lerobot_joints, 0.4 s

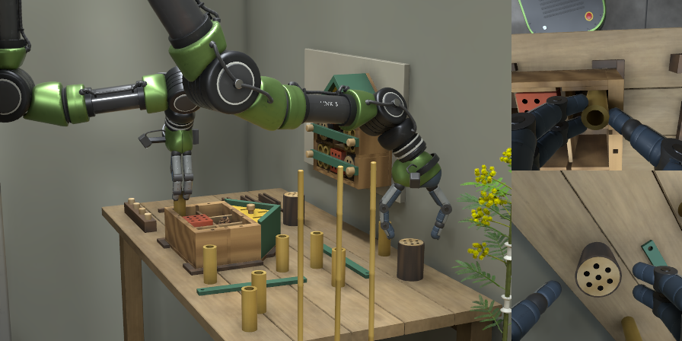R joints 2 25 58 -29 -54 -131, 662 -283 93, -2 1 -100, -76 65 2, 67, tips 0 -43 145, 12 42 147, -12 42 146. L joints -26 -9 105 -39 -101 -88, 391 143 120, -2 -2 -100, 31 95 -2, 17, tips 0 18 145, 12 -17 146, -12 -15 146. Torso joints 828. Base. Camera -424 -1413 555, 53 82 -22, 84 -55 -1
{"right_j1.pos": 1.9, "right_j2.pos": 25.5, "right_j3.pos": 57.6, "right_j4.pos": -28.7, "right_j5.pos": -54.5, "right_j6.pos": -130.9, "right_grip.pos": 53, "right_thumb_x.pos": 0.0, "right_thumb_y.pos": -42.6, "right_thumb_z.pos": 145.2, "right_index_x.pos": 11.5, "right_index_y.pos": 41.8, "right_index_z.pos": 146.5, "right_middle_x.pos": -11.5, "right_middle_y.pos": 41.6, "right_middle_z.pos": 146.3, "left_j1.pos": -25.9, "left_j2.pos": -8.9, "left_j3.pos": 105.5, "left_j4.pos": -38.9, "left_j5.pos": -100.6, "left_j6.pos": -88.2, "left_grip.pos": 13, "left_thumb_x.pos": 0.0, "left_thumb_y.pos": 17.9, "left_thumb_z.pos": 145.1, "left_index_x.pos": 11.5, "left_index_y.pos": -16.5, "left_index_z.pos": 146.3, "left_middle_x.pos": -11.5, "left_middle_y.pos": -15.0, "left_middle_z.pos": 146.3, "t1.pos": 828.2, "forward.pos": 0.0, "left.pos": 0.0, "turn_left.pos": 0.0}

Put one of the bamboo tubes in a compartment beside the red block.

{"right_j1.pos": 1.9, "right_j2.pos": 25.5, "right_j3.pos": 57.6, "right_j4.pos": -28.7, "right_j5.pos": -54.5, "right_j6.pos": -130.9, "right_grip.pos": 54, "right_thumb_x.pos": 0.0, "right_thumb_y.pos": -42.9, "right_thumb_z.pos": 145.2, "right_index_x.pos": 11.5, "right_index_y.pos": 42.6, "right_index_z.pos": 146.5, "right_middle_x.pos": -11.5, "right_middle_y.pos": 42.5, "right_middle_z.pos": 146.2, "left_j1.pos": -25.8, "left_j2.pos": -9.2, "left_j3.pos": 102.1, "left_j4.pos": -38.5, "left_j5.pos": -97.6, "left_j6.pos": -85.8, "left_grip.pos": 1, "left_thumb_x.pos": 0.0, "left_thumb_y.pos": 10.5, "left_thumb_z.pos": 142.6, "left_index_x.pos": 11.5, "left_index_y.pos": -11.3, "left_index_z.pos": 144.5, "left_middle_x.pos": -11.5, "left_middle_y.pos": -8.3, "left_middle_z.pos": 143.8, "t1.pos": 828.2, "forward.pos": 0.0, "left.pos": -0.2, "turn_left.pos": 0.0}
